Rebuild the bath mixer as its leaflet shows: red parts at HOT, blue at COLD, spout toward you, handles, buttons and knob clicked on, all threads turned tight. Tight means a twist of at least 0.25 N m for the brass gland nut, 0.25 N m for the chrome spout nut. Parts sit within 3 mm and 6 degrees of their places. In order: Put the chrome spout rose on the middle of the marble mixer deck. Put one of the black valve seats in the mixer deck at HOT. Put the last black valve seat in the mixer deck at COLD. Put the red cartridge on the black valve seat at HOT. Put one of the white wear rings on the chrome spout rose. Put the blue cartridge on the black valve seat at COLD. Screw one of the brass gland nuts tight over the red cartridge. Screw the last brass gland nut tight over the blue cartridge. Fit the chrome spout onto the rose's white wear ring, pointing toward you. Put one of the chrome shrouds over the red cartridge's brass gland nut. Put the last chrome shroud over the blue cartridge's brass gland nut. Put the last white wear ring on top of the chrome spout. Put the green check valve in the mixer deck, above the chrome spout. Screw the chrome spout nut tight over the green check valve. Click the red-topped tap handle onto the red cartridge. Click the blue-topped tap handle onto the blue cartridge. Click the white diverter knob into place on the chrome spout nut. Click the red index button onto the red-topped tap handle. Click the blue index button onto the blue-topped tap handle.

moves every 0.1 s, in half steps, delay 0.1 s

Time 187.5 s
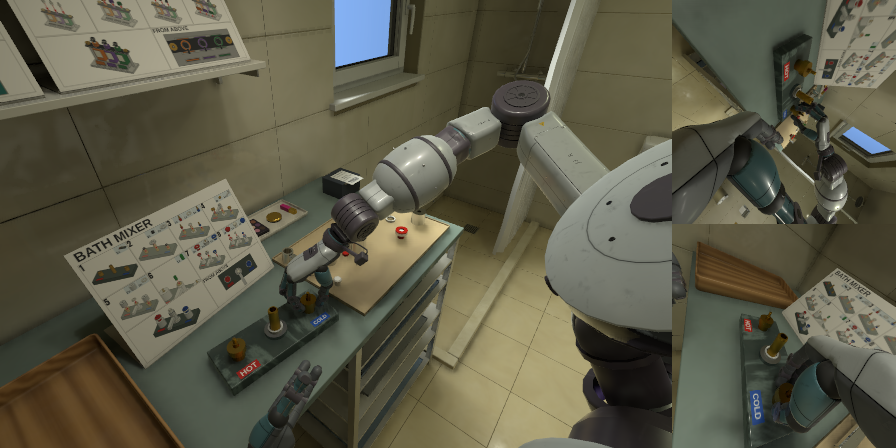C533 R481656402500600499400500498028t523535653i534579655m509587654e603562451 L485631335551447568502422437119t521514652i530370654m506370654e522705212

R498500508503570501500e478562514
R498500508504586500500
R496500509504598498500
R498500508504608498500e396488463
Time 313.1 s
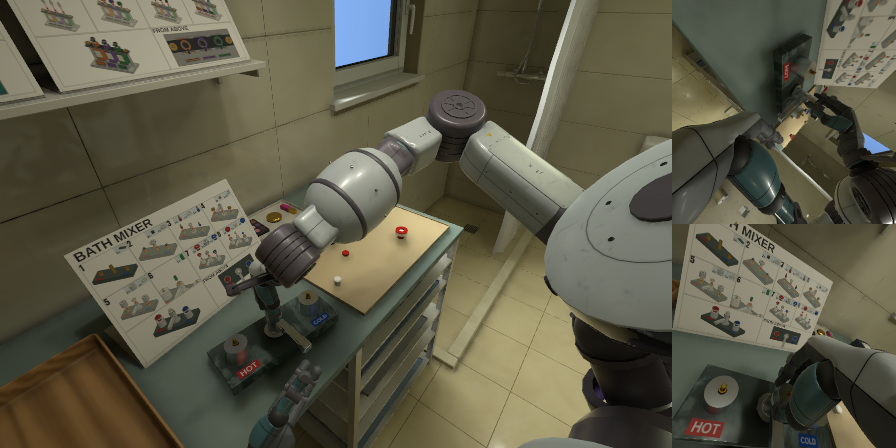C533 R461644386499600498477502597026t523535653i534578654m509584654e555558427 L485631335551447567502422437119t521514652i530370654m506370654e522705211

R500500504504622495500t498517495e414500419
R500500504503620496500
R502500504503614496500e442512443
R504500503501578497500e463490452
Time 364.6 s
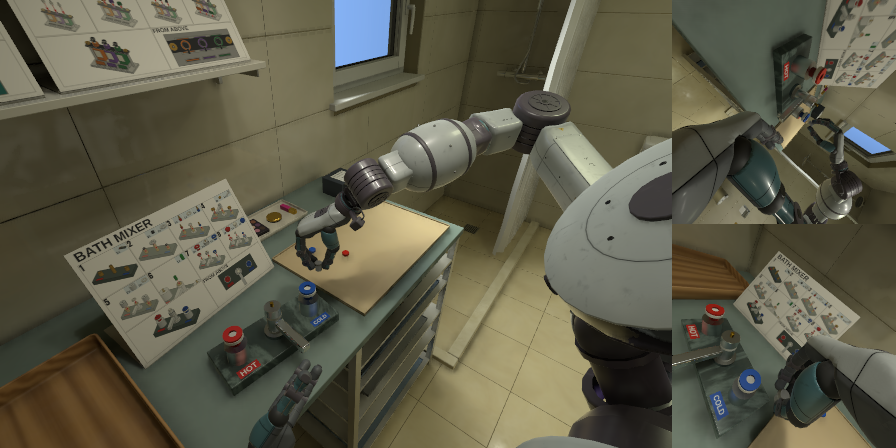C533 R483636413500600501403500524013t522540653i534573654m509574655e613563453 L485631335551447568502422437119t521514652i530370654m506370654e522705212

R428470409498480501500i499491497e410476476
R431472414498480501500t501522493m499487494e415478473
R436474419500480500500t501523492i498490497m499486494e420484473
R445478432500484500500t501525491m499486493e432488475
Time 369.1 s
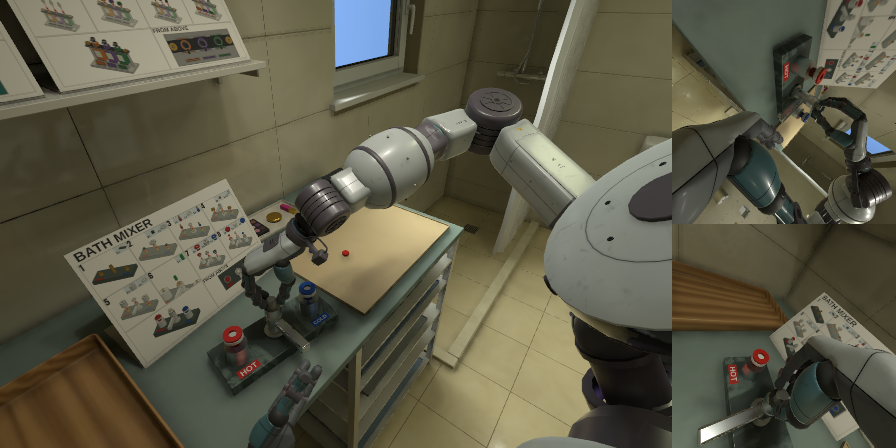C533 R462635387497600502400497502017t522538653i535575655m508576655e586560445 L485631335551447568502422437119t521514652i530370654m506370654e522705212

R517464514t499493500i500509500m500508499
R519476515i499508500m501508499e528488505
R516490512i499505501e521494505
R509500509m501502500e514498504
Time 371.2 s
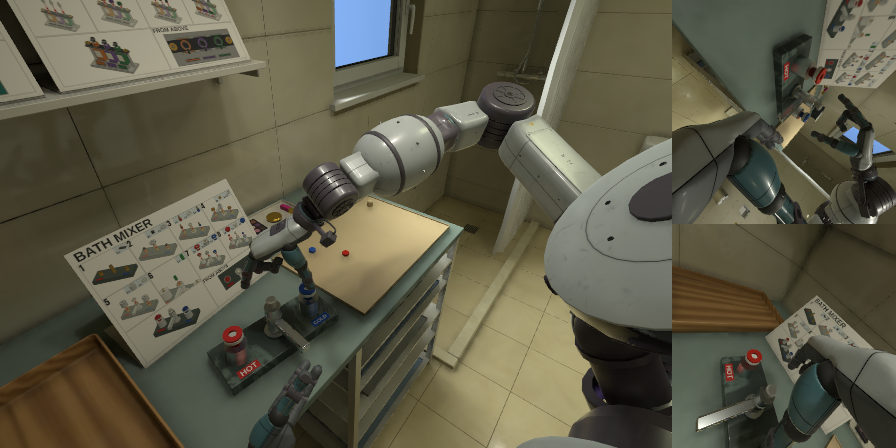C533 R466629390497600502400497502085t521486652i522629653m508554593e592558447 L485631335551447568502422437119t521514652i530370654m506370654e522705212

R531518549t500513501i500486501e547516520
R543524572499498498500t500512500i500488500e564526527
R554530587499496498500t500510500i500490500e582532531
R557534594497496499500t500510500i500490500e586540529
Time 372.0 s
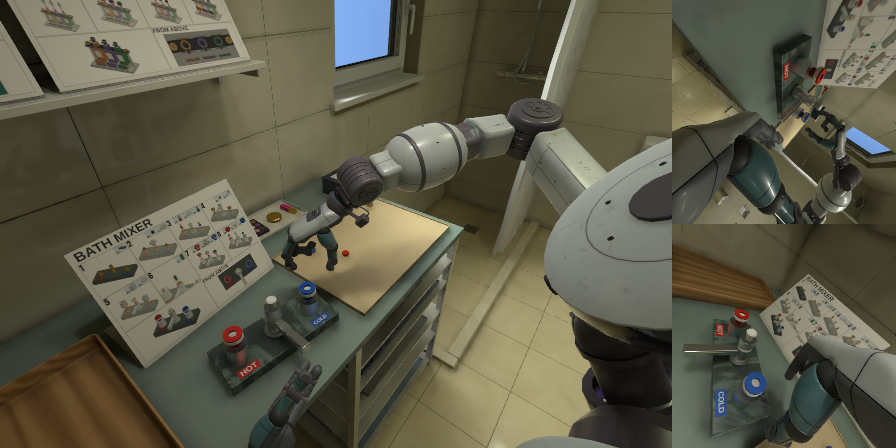C533 R487641423498600501400498497039t522516649i523596643m508554593e622572456 L485631335551447568503422437119t521514652i530370654m506370654e522705211

R560536595499496498500t502506487i502491492
R558534596499496498500t501507490i501496497
R559536598t500506495i500497500e563538503
R557534599499496498500i500497500e559534500
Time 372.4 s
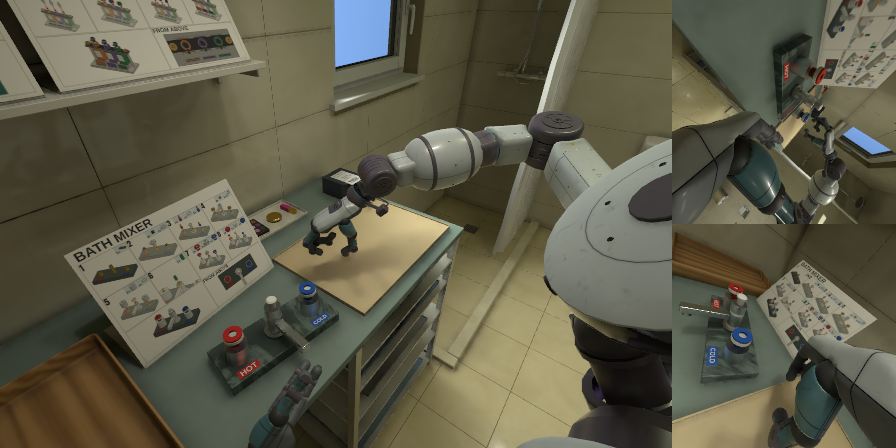C533 R498648440499600501400499494027t524524635i525588635m508554593e638580457 L485631335551447568503422437119t521514652i530370654m506370654e522705211

R555532593t500502499e555526498
R554532587499496498500
R546526573t500503500i500499500
R536522558501498497500t500501500
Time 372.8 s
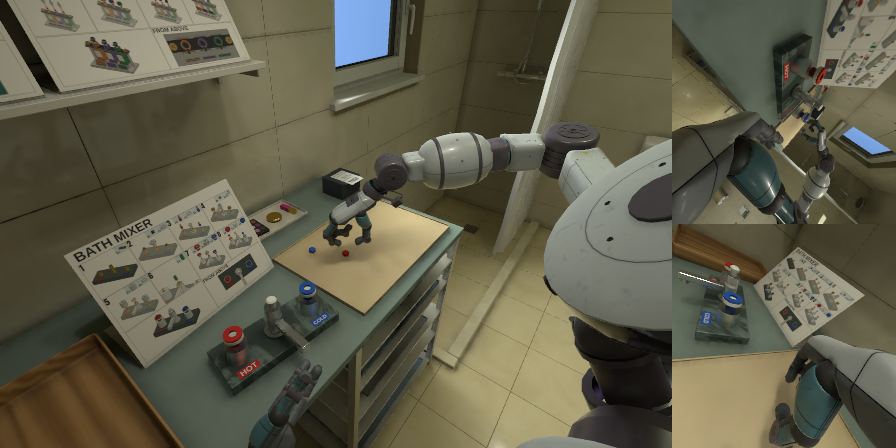C533 R509654459499600500400499491022t524527633i525586635m508554593e648586456 L485631335551447568502422437119t521514652i530370654m506370654e522705211

R524514540t500502499i500498499m500500497
R513508525t500502500i500499500m500501500
R506504511t500501500i500499500
Rt500502500i500499500m500500498
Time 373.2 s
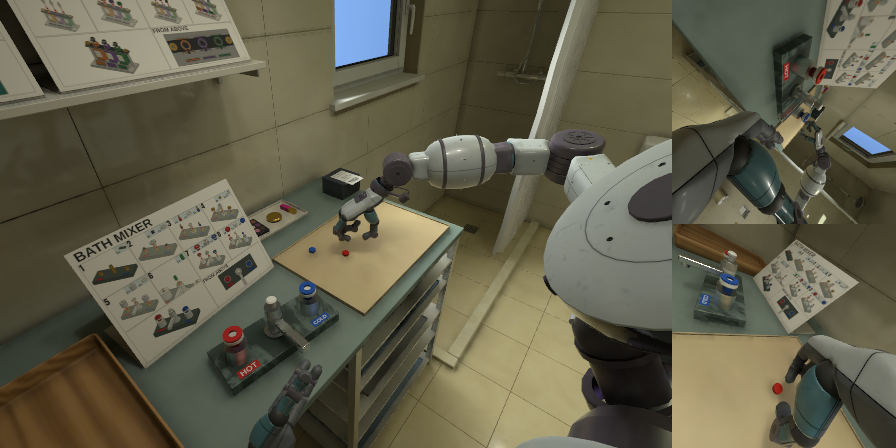C533 R514657466500600500400500491019t524529633i525584635m508554592e650588456 L485631335551447568502422437119t521514652i530370654m506370654e522705212

Rt501500500i500501500m500500501
Rt500501500
hold
hold
R493508499
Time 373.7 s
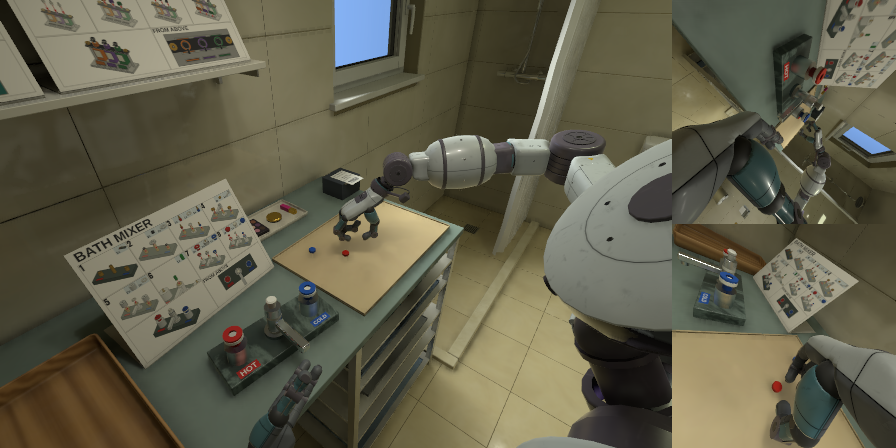C533 R514657466500600500400500491019t524531633i525585635m508555593e650588456 L485631335551447568502422437119t521514652i530370654m506370654e522705212

R483518498
R469536496e465498507
R460546497
R464550497
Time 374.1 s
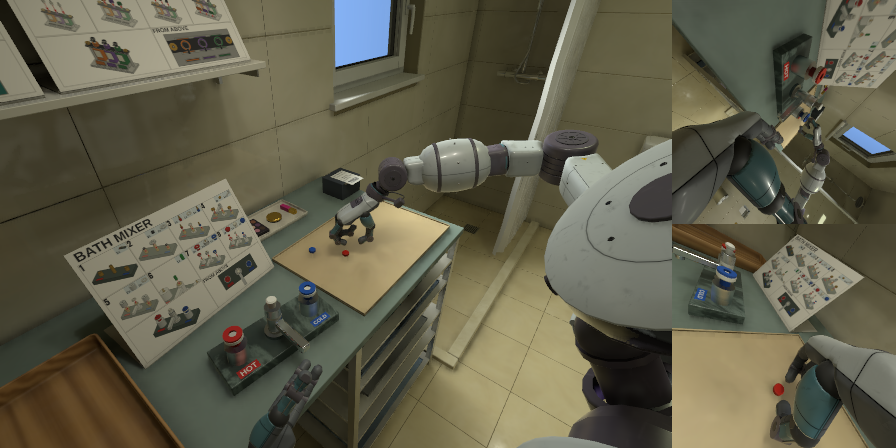C533 R509663466500600500400500491019t524531633i525585635m508555593e644588457 L485631335551447568502422437119t521514652i530370654m506370654e522705212

R478546498
R493534499
R497522499
hold
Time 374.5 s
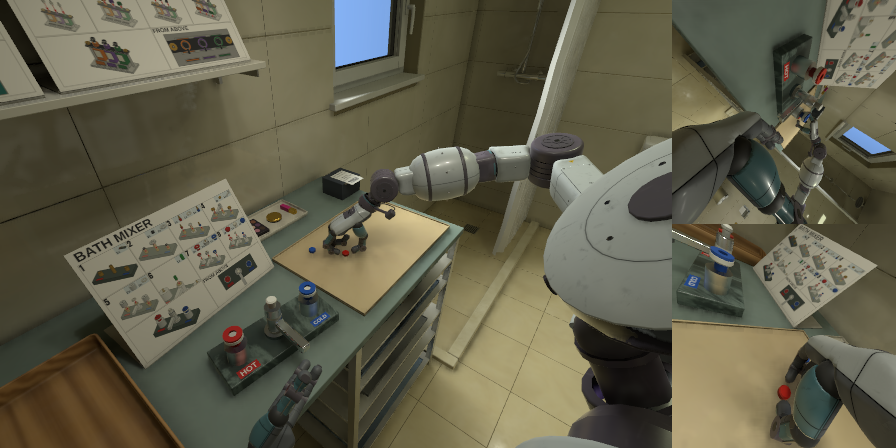C533 R506671466500600500400500491019t524531633i525585635m508555593e640591458 L485631335551447568502422437119t521514652i530370654m506370654e522705212

R500504500
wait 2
Rt500502500i500499500
Rt500505500i500495500
hold
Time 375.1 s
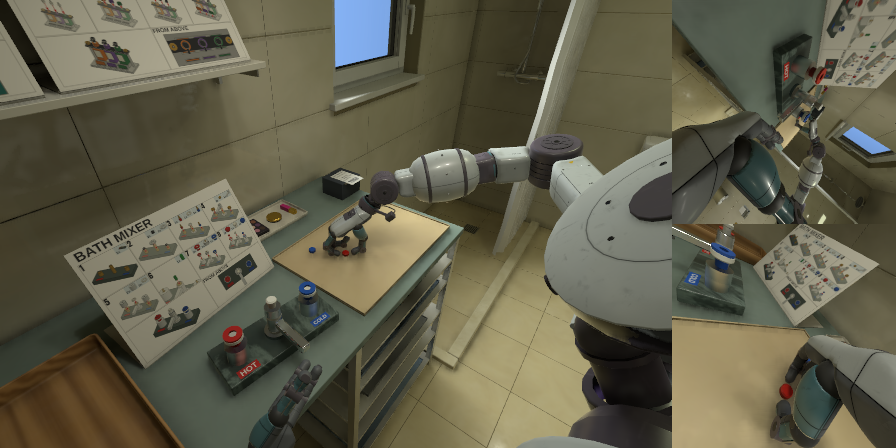C533 R506671466500600500400500491016t524532633i525584635m508555593e640591458 L485631335551447568502422437119t521514652i530370654m506370654e522705212

Ri501495500
Ri501495500
Rt500501500i501495500
Rt500502500i500495500
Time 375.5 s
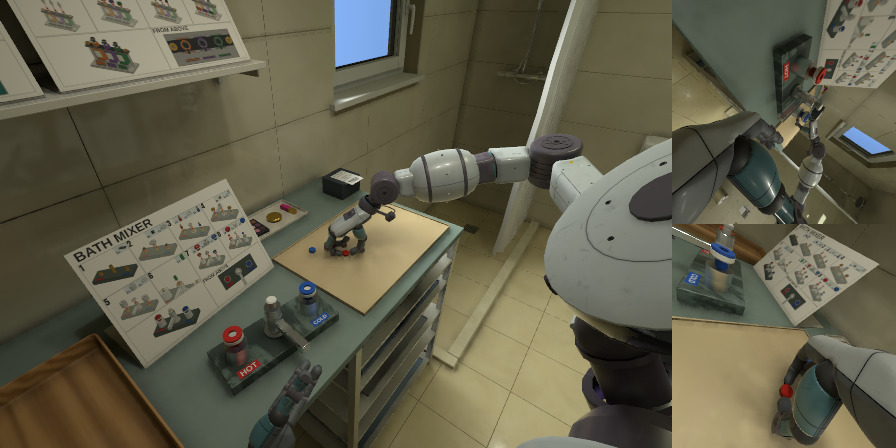C533 R506671466500600500400500491010t524536633i527578635m508555593e640591458 L485631335551447568502422437119t521514652i530370654m506370654e522705212

Rt500498500i499500500
Rt500500499i500499499m500500498
Rm500499496
Rt500502499i500498499
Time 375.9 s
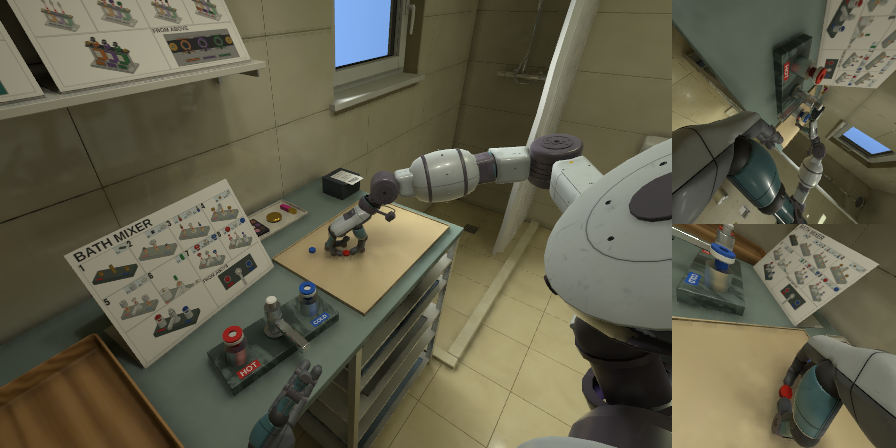C533 R506671466500600500400500491010t524535633i526577635m508555591e640591458 L485631335551447568502422437119t521514652i530370654m506370654e522705212

Rm500500496
Rm500500497
Ri500498500m500500497
hold
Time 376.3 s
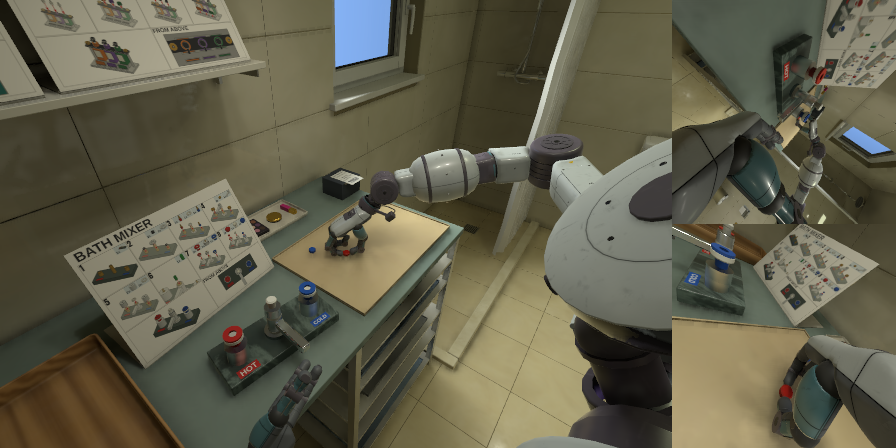C533 R506671466500600500400500491009t524536633i526577635m508554587e640591458 L485631335551447568502422437119t521514652i530370654m506370654e522705212

R500498500
R500490500t500502500i500497499
R500480500
R498460496e504480498
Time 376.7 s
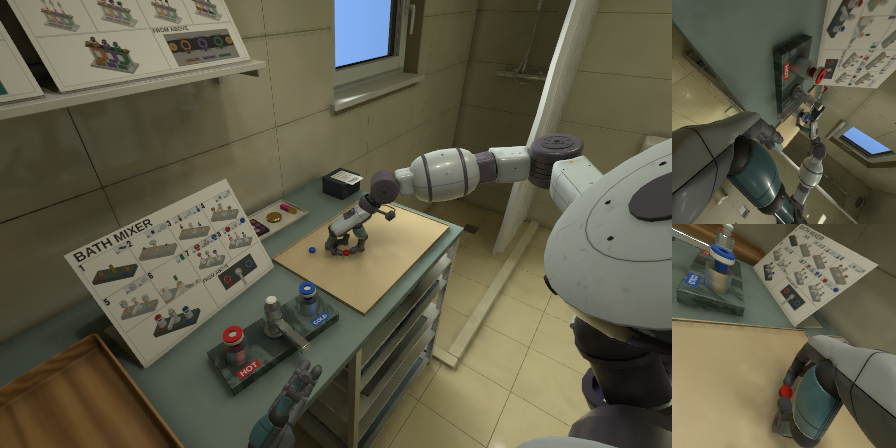C533 R506670466500600500400500491008t524536633i526576635m508554586e641591458 L485631335551447568502422437119t521514652i530370654m506370654e522705212

R494444489e499472498
R479436468e487468498
R464442445e472468499
R449452423e454468500
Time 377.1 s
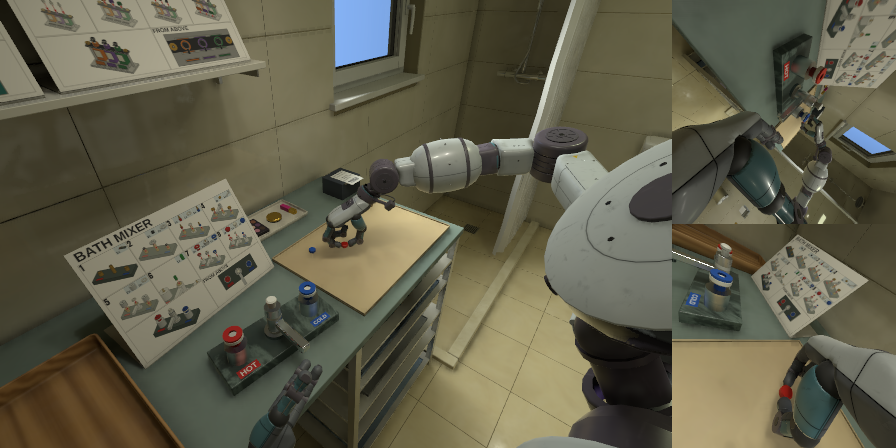C533 R502658460500600500400500491008t524536633i526576635m508554586e639585458 L485631335551447568502422437119t521514652i530370654m506370654e522705212

R441462411e443468499
R438470406e437466497
R438468406e434464495
R440468405e433468493
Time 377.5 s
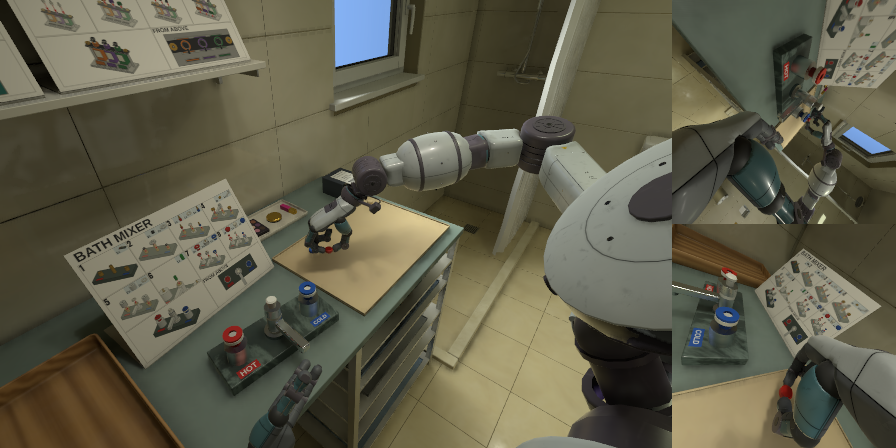C533 R489651441500600500400500491008t524536633i526576635m508554586e626578457 L485631335551447567502422437119t521514652i530370654m506370654e522705212

R440470405e426468490
R438468406e427466487
R438468406e423464483
R441470407e423466480
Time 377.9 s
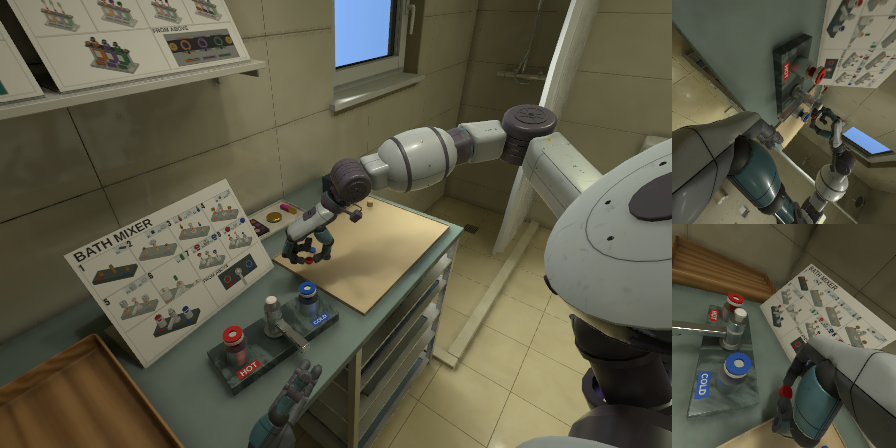C533 R476644422500600500400500491008t524536633i526576635m508554586e611571455 L485631335551447568502422437119t521514652i530370654m506370654e522705212

R440468405e421466476
R440466405e420470473
R438468406e417468467
R439470408500498500500e417468463
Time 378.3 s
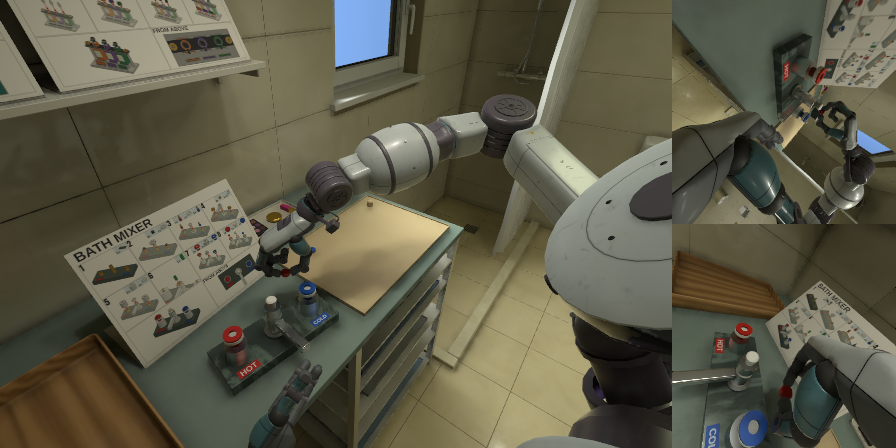C533 R464638403501600500400501491008t524536633i526576635m508554586e594564449 L485631335551447568502422437119t521514652i530370654m506370654e522705212

R438468406e416468459
R440468405e420472457
R441470407e423472453
R445480414e427476453
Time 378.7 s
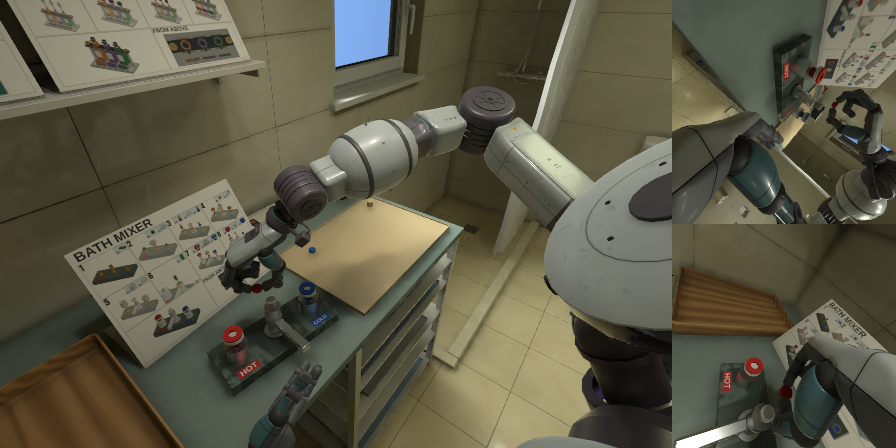C533 R451631384501600500400501490008t524536633i526576635m508554586e576558440 L485631335551447567502422437119t521514652i530370654m506370654e522705212

R451496422e434488458
R463526443e445504468
R476552463e459520483
R489560483e475526495
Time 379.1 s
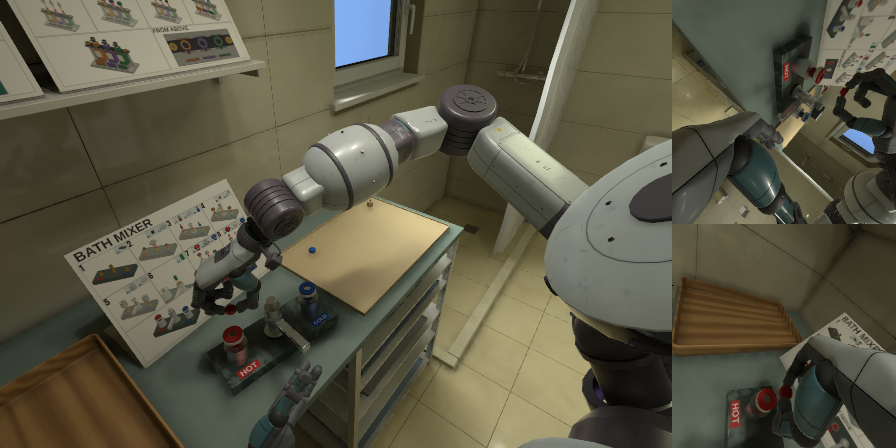C533 R442637371501600500400501490008t524536633i526576635m508554586e564558433 L485631335551447568502422437119t521514652i530370654m506370654e522705212

R497552495499500503500e488524502
R500538500e495514503
R502526499
R500512500
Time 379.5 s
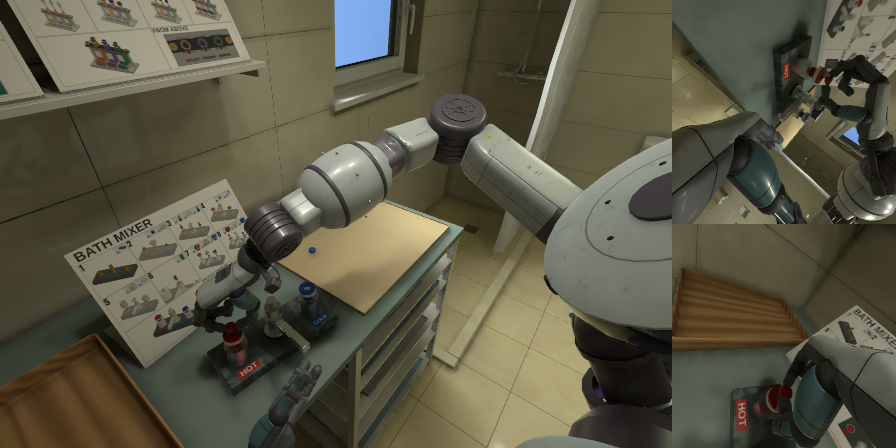C533 R442644371500600500400500490008t524536633i526576635m508554586e562561434 L485631335551447568502422437119t521514652i530370654m506370654e522705212

hold
hold
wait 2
R501504502
R501508502
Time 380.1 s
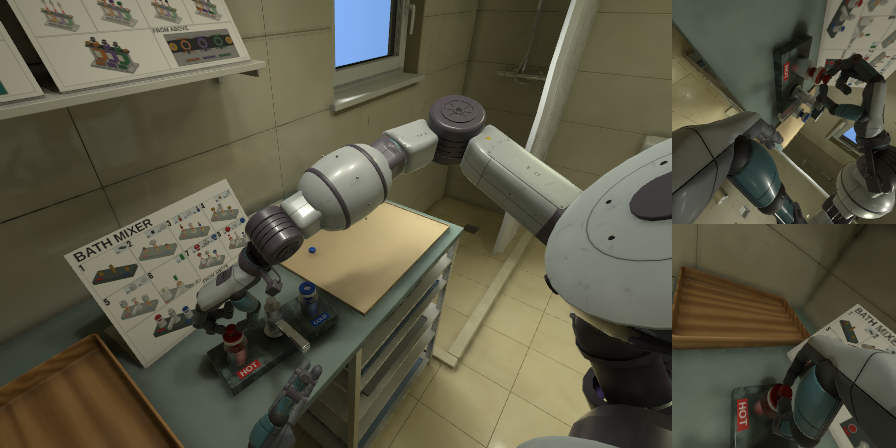C533 R442644371500600500400500490008t524536633i526576635m508554586e562562434 L485631335551447568502422437119t521514652i530370654m506370654e522705212

R501512502
R500510500
hold
hold
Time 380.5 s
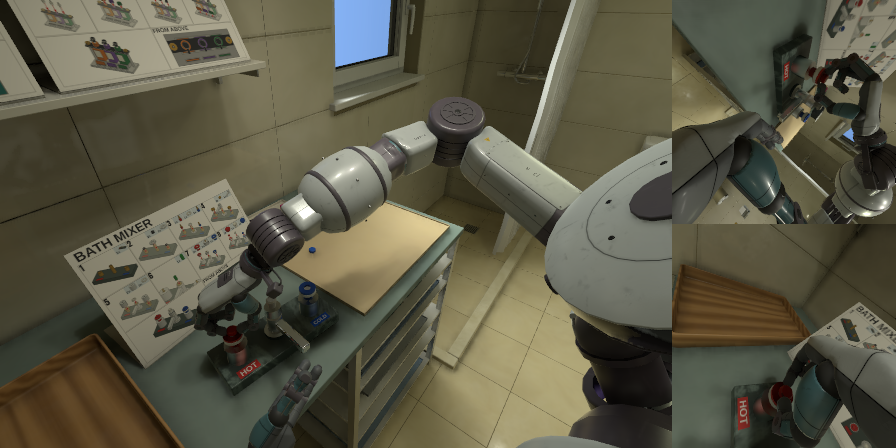C533 R442646371500600500400500490008t524536633i526576635m508554586e562563434 L485631335551447568502422437119t521514652i530370654m506370654e522705212

hold
hold
R500502500
hold
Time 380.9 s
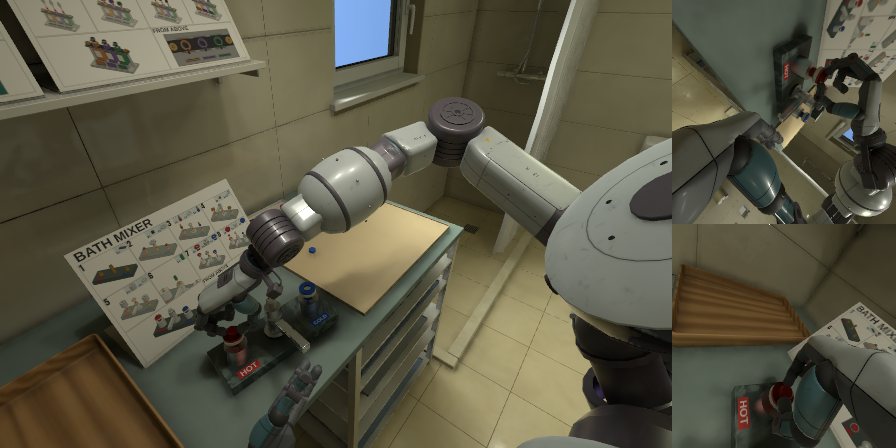C533 R442646371500600500400500490008t524536633i526576635m508554586e562563434 L485631335551447568502422437119t521514652i530370654m506370654e522705212

hold
Rt500501500i500499500
R500500500t500501500i500500501
Rt500499500i500501500
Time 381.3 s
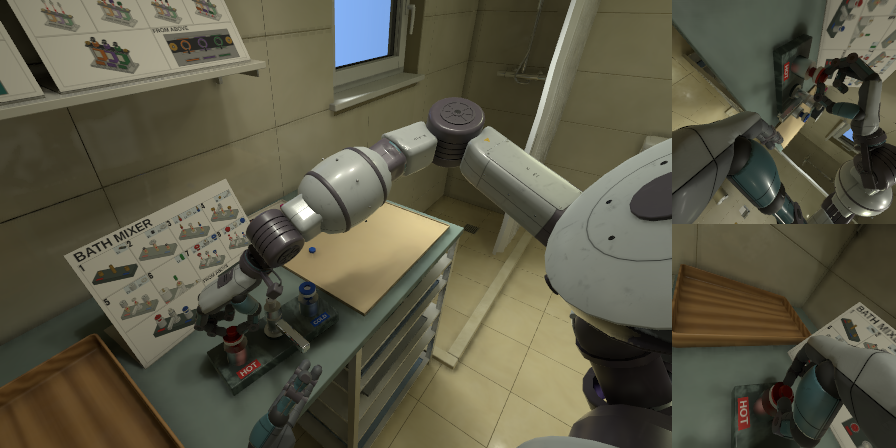C533 R442646371500600500400500490009t524536634i526576635m508554586e562563434 L485631335551447568502422437119t521514652i530370654m506370654e522705212

hold
Rt500498500i500502500
R500498500
R500490500t500495500i499506500
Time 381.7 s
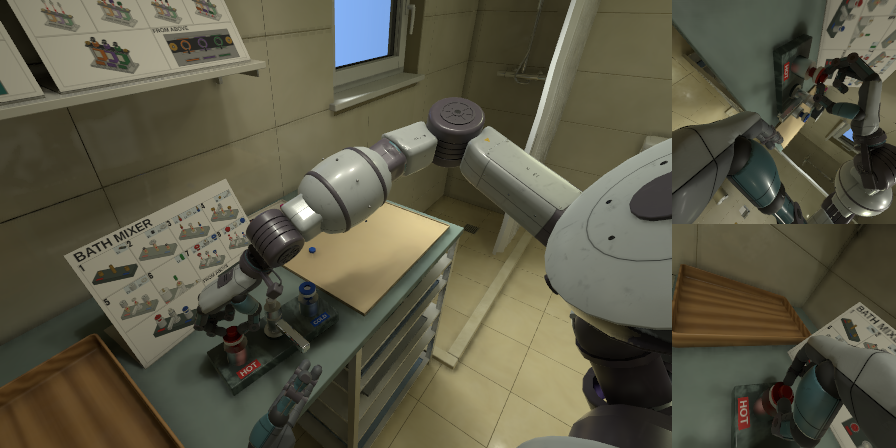C533 R442646371500600500400500490011t524534634i527577635m508554586e562563434 L485631335551447568502422437119t521514652i530370654m506370654e522705212

R501484502i498509500m500500503
R510482502t500498500i499507500m500500505
R520486503m500500505
R529492503m500501504
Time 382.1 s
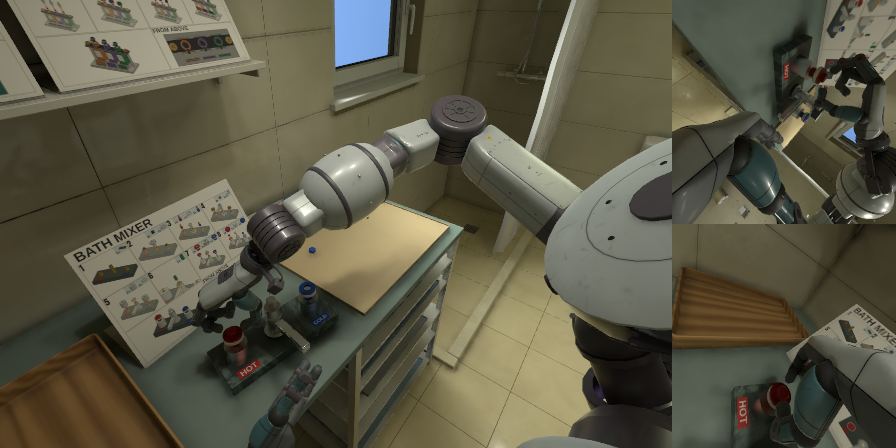C533 R444643371500600500400500490019t524531634i525585635m508554590e564561435 L485631335551447568502422437119t521514652i530370654m506370654e522705212

R529500503
R519510501e512494505
R507520501m500500501
R502520499
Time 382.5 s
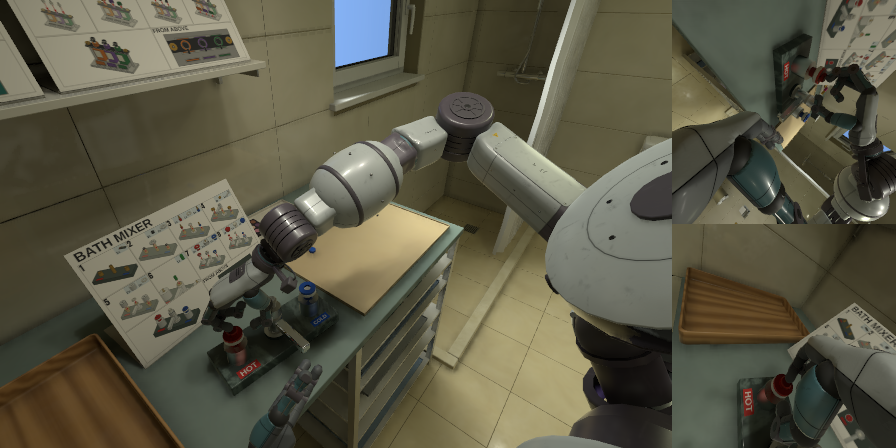C533 R448644372499600500400499490019t524531634i526585634m508555592e567560436 L485631335551447568502422437119t521514652i530370654m506370654e522705212

R502522499i500500501
R503520501
R503520501
Ri499500503
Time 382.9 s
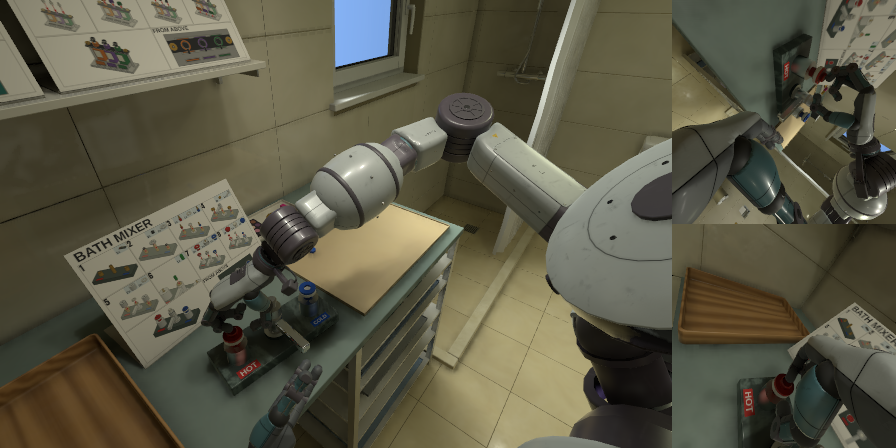C533 R448645372498600500400498490018t524531634i526585633m508554593e567561437 L485631335551447568502422437119t521514652i530370654m506370654e522705212

hold
Ri499501504
hold
R503516501i499501505
R503504501
R503488501
R503480501i499502503
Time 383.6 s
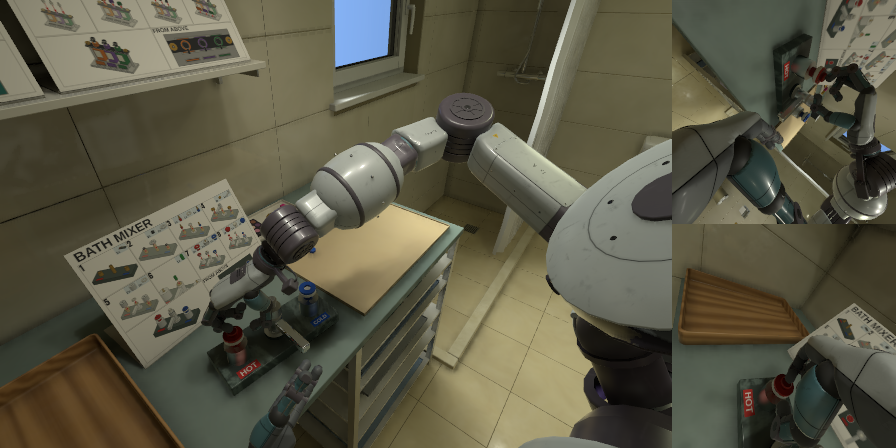C533 R448644371499600500400499490018t524531634i525585636m508554593e568561437 L485631335551447568502422437119t521514652i530370654m506370654e522705212

R501470502i500501501e503482494
R502452508i500499498e513472495
R506438520e523472501
R516448542500504500500i500499497e540482515
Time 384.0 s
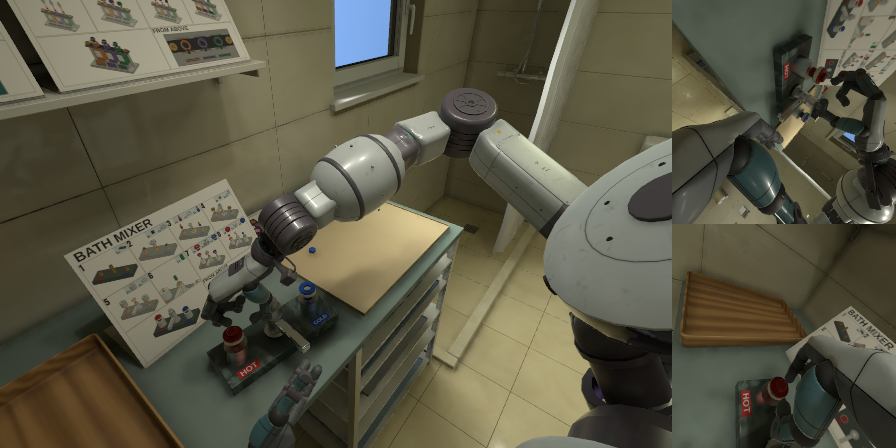C533 R449636373500600500400500490019t524531634i525586637m508554593e570556436 L485631335551447568502422437119t521514652i530370654m506370654e522705212

R526476565e550496525
R533504587499506498500i500500499e560512536
R537520598500506500500e561522538
R539532602500508500500e564528538
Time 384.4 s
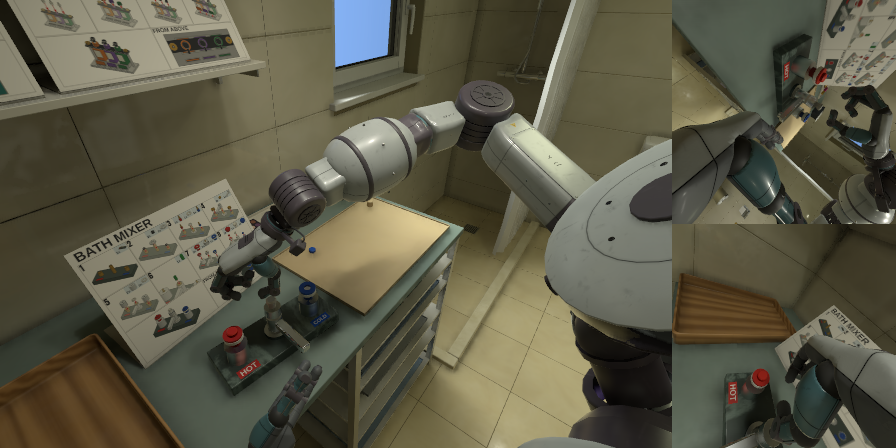C533 R454632387500600500400500494018t524531634i525585635m508554593e582558443 L485631335551447568502422437119t521514652i530370654m506370654e522705212

R539530602500506500500e565528536
R538530600499506498500e563528532
R538530600500506500500e562532530
R538532600502508499500e560530527
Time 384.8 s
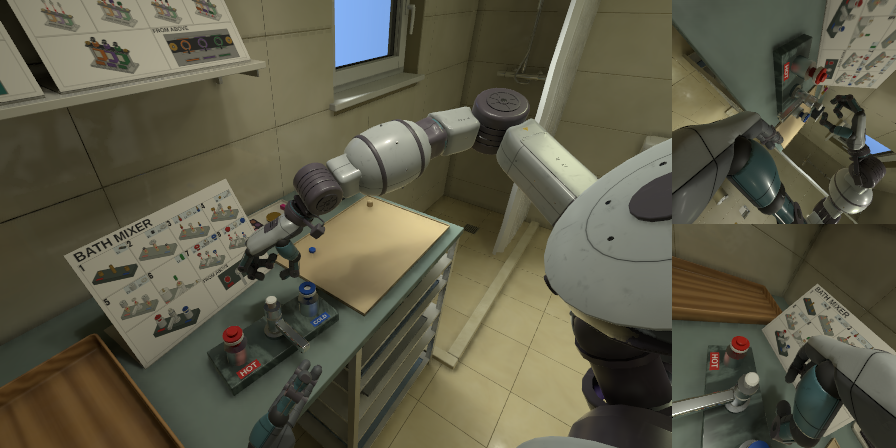C533 R463638407500600500400500498018t524531634i525585635m508554593e596564450 L485631335551447568502422437119t521514652i530370654m506370654e522705211

R539530602502508499500e561528524
R540530601500506500500e559528521
R540530601500506500500e555528518
R538530600500506500500e551528516
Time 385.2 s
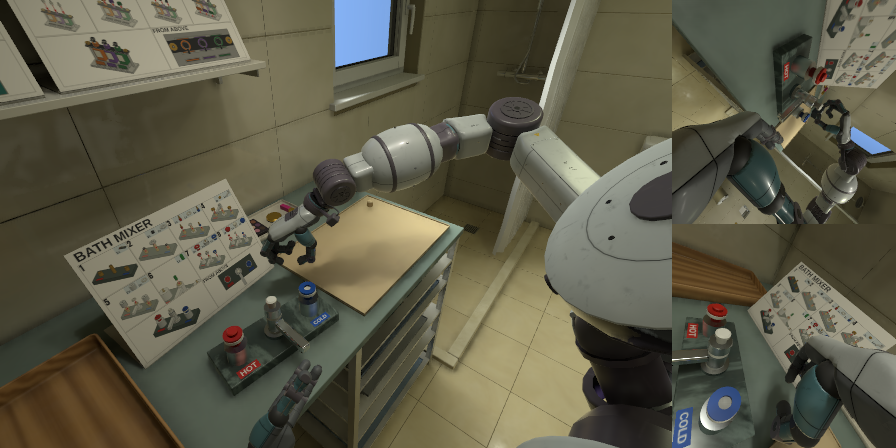C533 R471645428500600500400500503018t524531634i525585635m508554593e608570454 L485631335551447568502422437119t521514652i530370654m506370654e522705211

R536530601500508500500e548526513
R538532600502508499500
R540530599502506499500
R538528596500506500500e539526509
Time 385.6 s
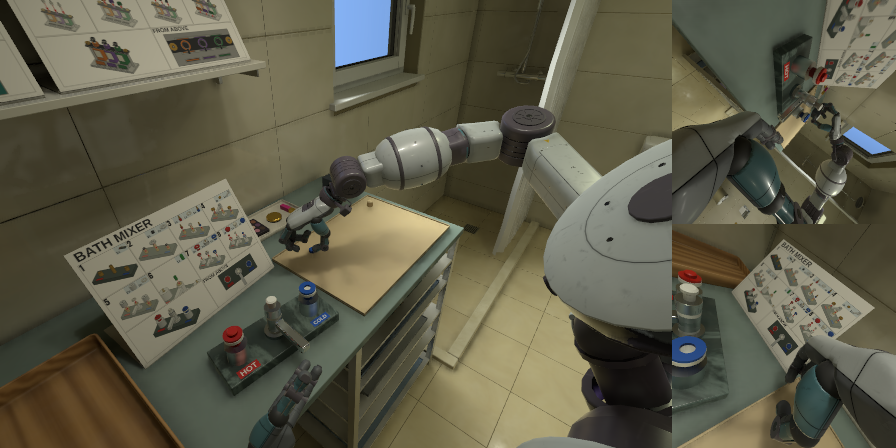C533 R479651448500600500400500508018t524531634i525585635m508554593e618576457 L485631335551447568502422437119t521514652i530370654m506370654e522705212

R534526589500506500500
R528522573500506500500
R521518557
R515512540
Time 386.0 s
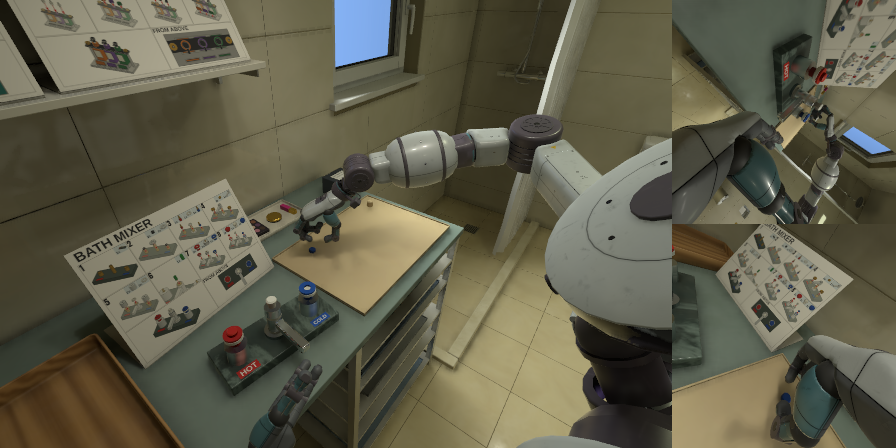C533 R486656465500600500401500512018t524531634i525585635m508554593e624581458 L485631335551447568502422437119t521514652i530370654m506370654e522705212

R508508523502502499500
R503502510
hold
hold
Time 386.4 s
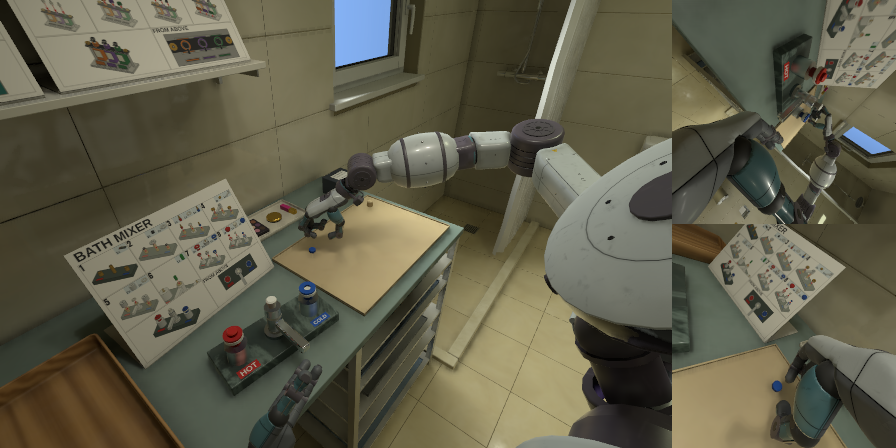C533 R488657469500600500401500513018t524531634i525585635m508554593e625582458 L485631335551447568502422437119t521514652i530370654m506370654e522705212

hold
hold
R494508501
R483518502e479502500
R465536503e462510500
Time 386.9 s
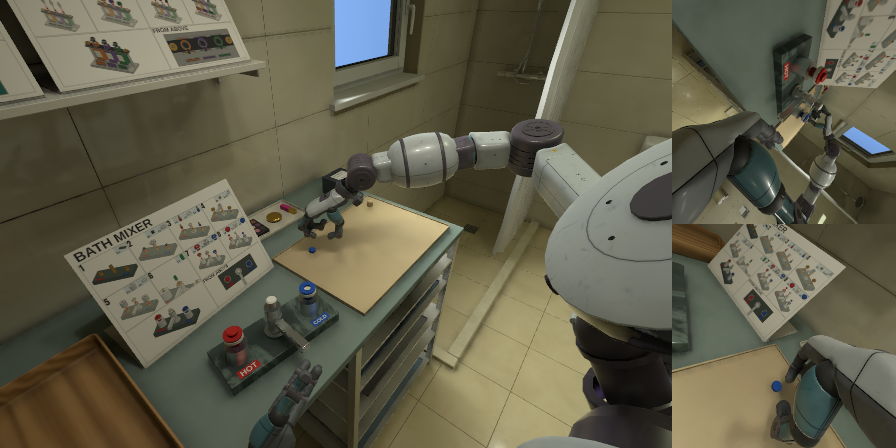C533 R486659470500600500401500513018t524531634i525585635m508554593e623582458 L485631335551447568502422437119t521514652i530370654m506370654e522705212

R456548503e452514499
R463556504e454520500
R477546503
R491534500
